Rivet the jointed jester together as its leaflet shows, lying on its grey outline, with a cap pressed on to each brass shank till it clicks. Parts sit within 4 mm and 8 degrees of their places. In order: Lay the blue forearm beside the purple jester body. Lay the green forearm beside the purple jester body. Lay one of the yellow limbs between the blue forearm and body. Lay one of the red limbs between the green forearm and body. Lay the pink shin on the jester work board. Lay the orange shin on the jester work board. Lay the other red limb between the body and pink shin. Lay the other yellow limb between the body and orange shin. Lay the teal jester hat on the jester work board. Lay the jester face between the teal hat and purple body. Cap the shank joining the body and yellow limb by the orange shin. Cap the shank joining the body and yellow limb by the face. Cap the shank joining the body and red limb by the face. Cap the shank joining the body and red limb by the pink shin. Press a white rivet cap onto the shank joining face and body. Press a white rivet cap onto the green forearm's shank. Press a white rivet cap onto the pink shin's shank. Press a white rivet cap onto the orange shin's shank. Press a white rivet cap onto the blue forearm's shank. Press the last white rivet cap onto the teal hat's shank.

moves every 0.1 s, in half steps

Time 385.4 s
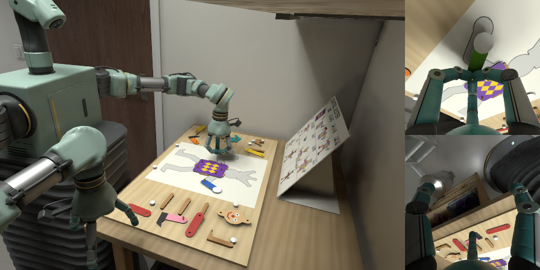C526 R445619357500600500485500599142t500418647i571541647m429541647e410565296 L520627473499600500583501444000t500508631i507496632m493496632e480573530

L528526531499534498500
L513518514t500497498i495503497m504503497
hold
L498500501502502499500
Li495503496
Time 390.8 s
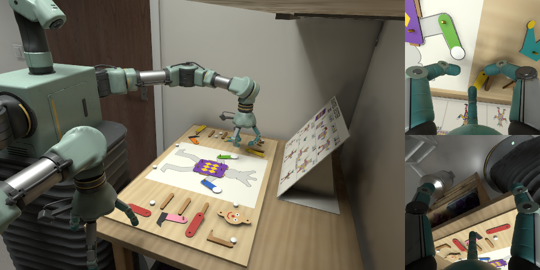C526 R445619357500600500485500599142t500418647i571541647m429541647e410565296 L547622484503600497461504592048t500532632i528484632m472484632e484559523

L527498511499386498500
L527498510498388496500
L525500510498388496500
L525500510501388497500
L524500509501388497500
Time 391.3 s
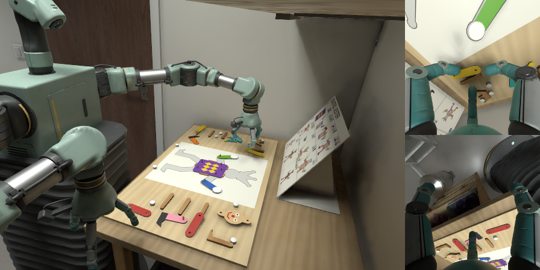C526 R445619357500600500485500599142t500418647i571541647m429541647e410565296 L553623487505600501405505531048t500532632i528484632m472484632e486557519

L521502508501388497500e514490456
L519504507501388497500e512490455
L517504508501388497500
L516504506501390497500
L513504505501396497500
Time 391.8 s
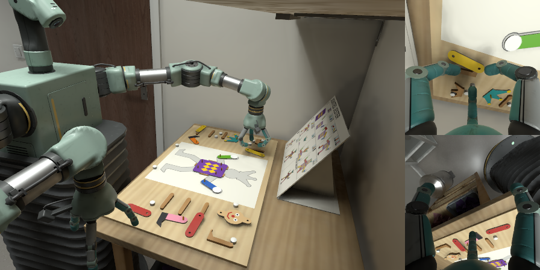C526 R445619357500600500485500599142t500418647i571541647m429541647e410565296 L558624488504600506414506449048t500532632i528484632m472484632e489555510

L509506505501410497500
L506506504501424497500
L502506504502442499500
L499506503502458499500
L498504501502476499500
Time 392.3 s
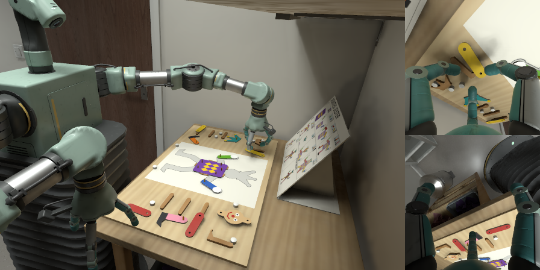C526 R445619357500600500485500599142t500418647i571541647m429541647e410565296 L559626489501600509448508415048t500532632i528484632m472484632e491557503

hold
hold
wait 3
L494496501
hold
hold
